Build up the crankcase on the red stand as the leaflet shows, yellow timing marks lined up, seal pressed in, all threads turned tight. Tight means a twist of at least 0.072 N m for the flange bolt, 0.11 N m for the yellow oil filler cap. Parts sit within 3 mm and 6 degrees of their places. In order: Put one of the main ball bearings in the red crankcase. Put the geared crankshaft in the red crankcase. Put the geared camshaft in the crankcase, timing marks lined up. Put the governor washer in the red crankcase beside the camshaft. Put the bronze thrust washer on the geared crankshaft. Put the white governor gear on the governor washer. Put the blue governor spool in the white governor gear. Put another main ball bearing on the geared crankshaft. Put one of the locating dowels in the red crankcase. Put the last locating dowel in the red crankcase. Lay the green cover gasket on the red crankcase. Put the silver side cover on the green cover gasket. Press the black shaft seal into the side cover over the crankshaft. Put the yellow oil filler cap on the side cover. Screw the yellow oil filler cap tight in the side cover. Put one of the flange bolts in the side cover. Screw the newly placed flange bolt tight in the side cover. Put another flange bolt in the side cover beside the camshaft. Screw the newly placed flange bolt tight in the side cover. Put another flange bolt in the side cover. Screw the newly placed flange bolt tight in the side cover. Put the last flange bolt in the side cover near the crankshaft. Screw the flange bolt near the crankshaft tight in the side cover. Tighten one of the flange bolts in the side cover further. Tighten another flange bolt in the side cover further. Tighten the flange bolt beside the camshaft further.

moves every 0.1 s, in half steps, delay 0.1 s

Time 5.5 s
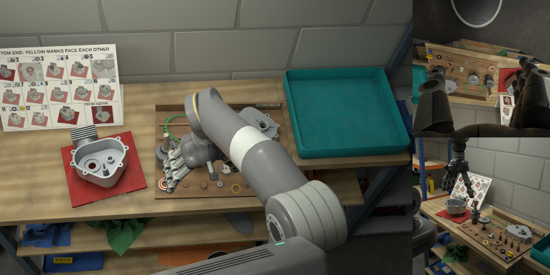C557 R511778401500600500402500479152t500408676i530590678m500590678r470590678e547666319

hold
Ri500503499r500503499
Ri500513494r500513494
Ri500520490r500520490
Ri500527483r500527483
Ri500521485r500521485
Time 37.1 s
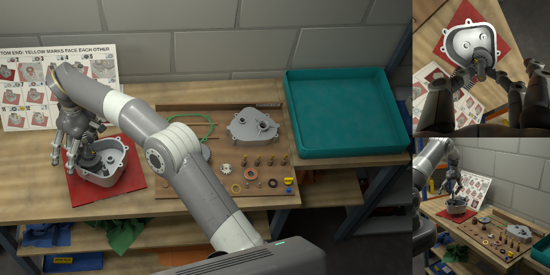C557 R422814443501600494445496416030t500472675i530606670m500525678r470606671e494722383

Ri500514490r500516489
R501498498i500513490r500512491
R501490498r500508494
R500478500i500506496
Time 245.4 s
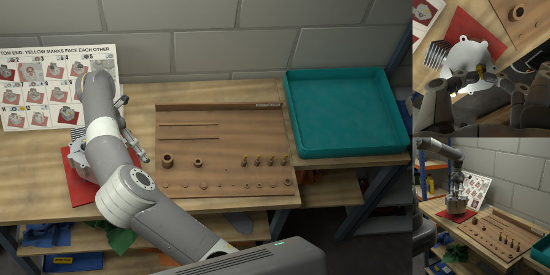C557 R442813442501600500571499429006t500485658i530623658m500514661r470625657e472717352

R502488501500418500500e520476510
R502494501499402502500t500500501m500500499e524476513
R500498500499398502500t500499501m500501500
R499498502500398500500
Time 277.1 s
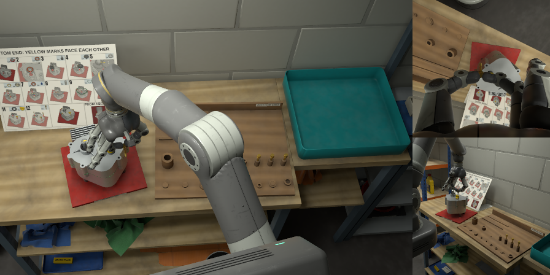C557 R448801433500600498413499451004t500485658i530607671m500512660r470596676e510693368

R392494479502454501500
R403498482502458501500
R419502484499466502500
R446510492499476502500
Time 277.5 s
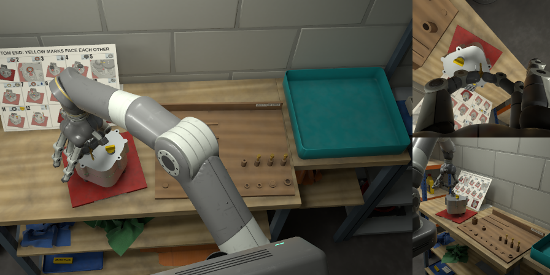C557 R426800429500600498433499426004t500485658i530607671m500512660r470596676e499702371

R468516495501486502500
R484512498501494502500
hold
R502500501500500500500
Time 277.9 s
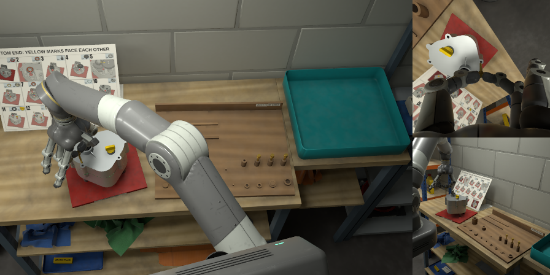C557 R421803428500600498438498421004t500485658i530607671m500512660r470596676e497705372

hold
hold
hold
R500498500
hold
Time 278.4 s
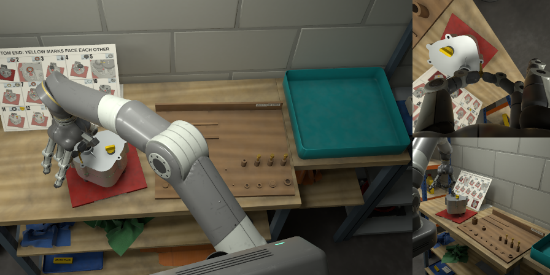C557 R422803429500600498438499421004t500485658i530607671m500512660r470596676e497705372

hold
hold
R501506498
R501514498
R501516498498498499500
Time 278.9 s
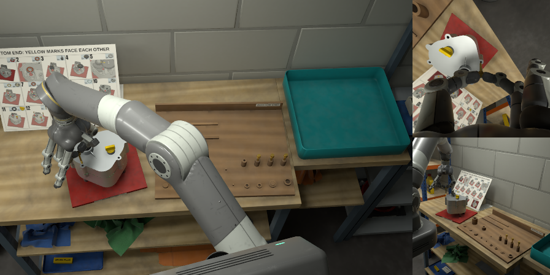C557 R422804428500600498438499421004t500485658i530607671m500512660r470596676e496705372

R500514500
R500512500
R500514500
R500522500
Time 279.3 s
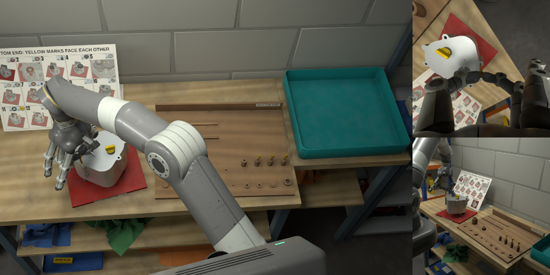C557 R422807428500600497439498421004t500485658i530607671m500512660r470596676e496707373

R500530500
R500534500502500501500
R500534500
R500532500504500501500
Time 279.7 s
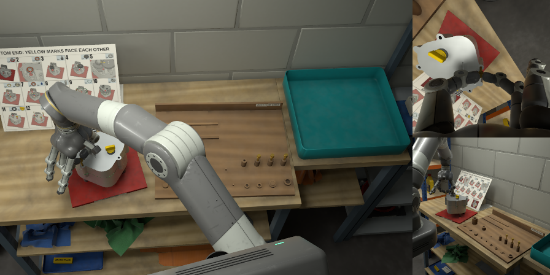C557 R422815428500600498439499421004t500485658i530607671m500512660r470596676e495709374

R500528500504506499500
R500516500502540499500
R500506500500576500500r500499501e482498483
R499504502500592500500
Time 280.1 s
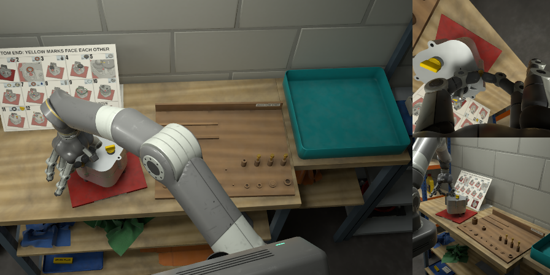C557 R421818428500600500418500443003t500485658i530607671m500511660r470596676e492710372

R499504502500594500500
R501504502500594500500r500499500
R501504502500592500500
R502504501500594500500
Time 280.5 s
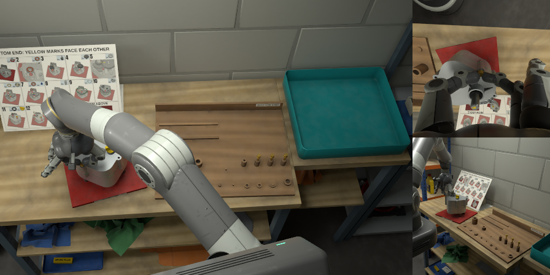C557 R421818428500600500401500511003t500485658i530607671m500511660r470594677e489709368

R500504500500588500500
R500504500500554500500
hold
hold
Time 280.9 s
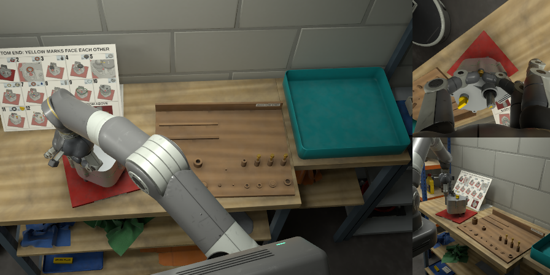C557 R422818429500600500414500551004t500485658i530607671m500511660r470594676e487709366

hold
R500502500500494500500t500503499m500496499
R500500500500482500500t500501500m500499500
R500502500500446500500t500498500m500501500
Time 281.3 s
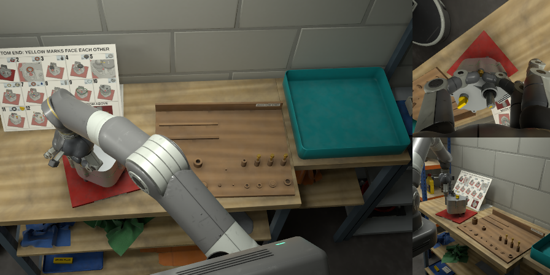C557 R422818429500600500411500545004t500484658i530607671m500511660r470594676e487709366

R500502500500408500500t500497500m500503500
R502500501500394500500t500496500m500504500
R502500501500394500500
R500500500500396500500t500499500i500508494m500502500r500514492
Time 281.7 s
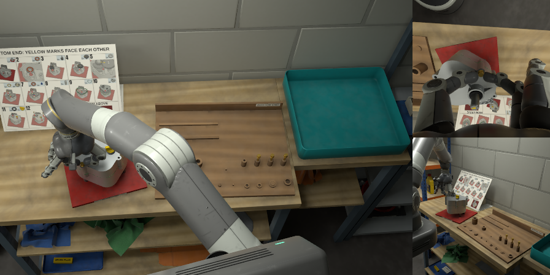C557 R422819429500600500404500472011t500481658i530607671m500515660r470594676e491709371

R500500500500396500500i500511492r500520489
R500500500500424500500i500509493m500501500r500520488
R500500500500468500500r500516489
Ri500507494r500511492
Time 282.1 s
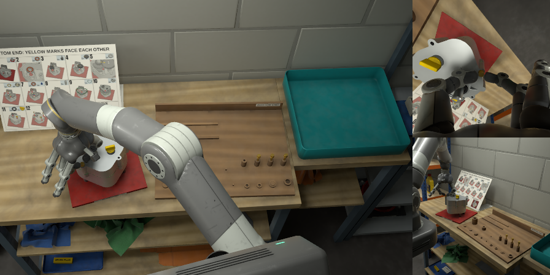C557 R422819428500600500433500426012t500481658i530616664m500516660r470617663e494710374

Ri500509493r500507494
Rt500501500i500507494m500499500r500504497
R502500499500504500500t500505500m500495500
R503500497500508500500t500505500
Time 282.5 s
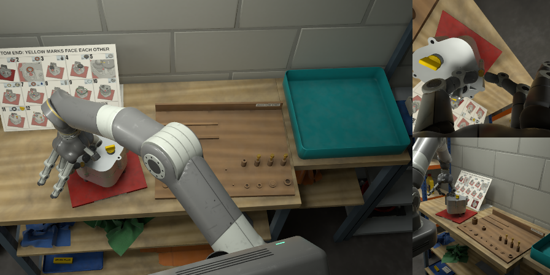C557 R422819428500600500432500427009t500482658i530622659m500515660r470625657e494710374

R503500497500508500500t500505500m500495500
R501500498500508500500t500499500m500499500
R501500498500536500500t500501498i500502498m500496497r500498502e487498486
R500502500500576500500t500502498i500499501m500495497r500495504
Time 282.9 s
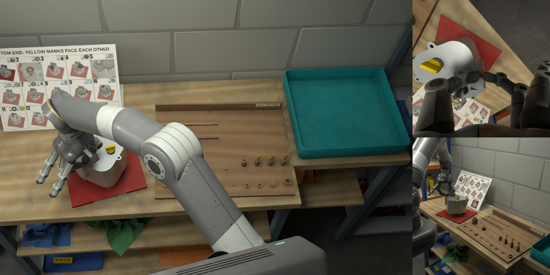C557 R422819428500600500422500438005t500484658i530621660m500513660r470625657e493709372

R500500500500598500500i500498502m500495497r500494505
R501500502500604500500i500497502r500494505
R501500502500606500500i500497502r500493505
R502500501500606500500t500503499i500497502m500495498r500493505
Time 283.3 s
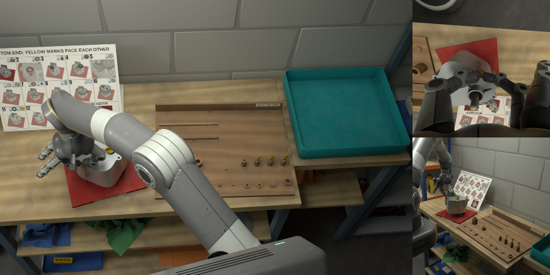C557 R422819428500600500401500512004t500485657i530617663m500512660r470617664e489709368

R502500501500588500500i500493505m500494498r500493505
R504500501500546500500t500503498i500492505m500493497r500492505
Rt500504498i500492505m500492496r500492505
Ri500492505m500491496r500492505
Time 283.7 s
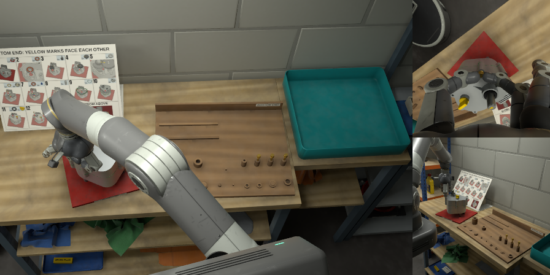C557 R421819428500600500414500551004t500485657i530609669m500512660r470607670e487709366

Ri500492505r500492504
Rt500502498i500497502m500494497r500497502
R502500501500492500500t500501500i500503498m500499500r500503498
R502500501500472500500t500499500i500505496m500501500r500506497
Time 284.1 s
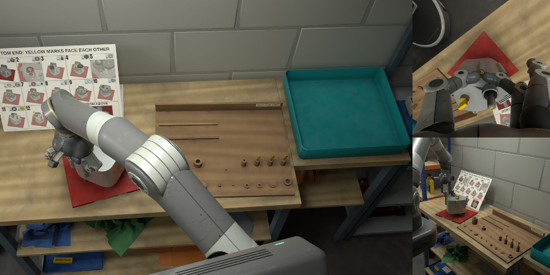C557 R421818428500600500413500549004t500485658i530604672m500512660r470602673e487709366

R502500501500436500500t500497500m500503500
R502500499500408500500t500496500m500503500r500502499
R502500499500400500500t500497500
R500500500500400500500i500503499m500502500r500502499
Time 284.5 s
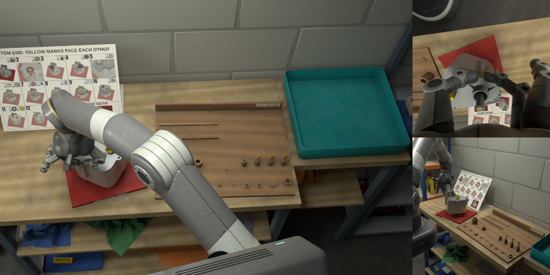C557 R422819428500600500401500490010t500482658i530608669m500515660r470607671e490709369

R500500500500400500500i500510494r500510493
R500500500500416500500i500512492r500513490
R500500500500456500500i500510492r500512490
R500500500500488500500i500507494r500509493
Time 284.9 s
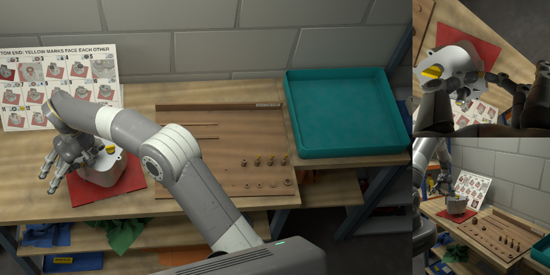C557 R422819428500600500423500436012t500482657i530620661m500517660r470618662e493709373

hold
Ri500503498r500503498
R502500501500500500500t500505500m500495500r500501499
R500500500500496500500
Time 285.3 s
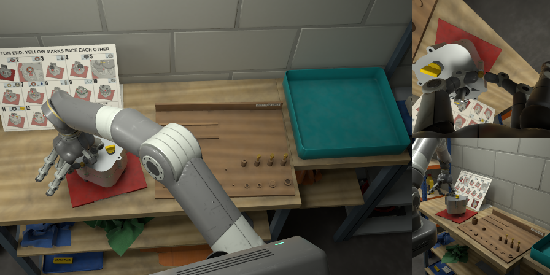C557 R422819428500600500423500436010t500482658i530625657m500516660r470625657e493709373

R500500500500496500500m500495500
R500500500500500500500t500499500m500498500
R500500500500522500500t500501499m500497498r500501499
R500500500500562500500t500503498i500496503m500494496r500498501
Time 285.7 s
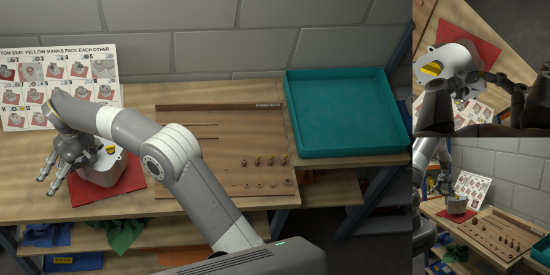C557 R422819428500600500420500440005t500484658i530624657m500513660r470622660e493709373

R500500500500594500500t500502498i500494505m500495497r500497503
R502500501500604500500t500503499i500494505r500497502e476500475
R502500501500606500500i500492506m500495498r500498501
R502500501500606500500t500503498i500492506m500494497r500496503
